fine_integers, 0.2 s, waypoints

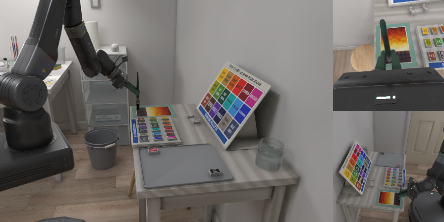R 539 120 893, 66 -31 -68, -42 -91 1, 13. Base. Camera 2 -936 1292, 51 77 -39, 83 -55 2
53883,11955,89332,26664,-5791,11588,1259,0,0,0

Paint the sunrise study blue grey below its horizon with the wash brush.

54875,13982,89189,26742,-5815,11572,733,-18,9,-1
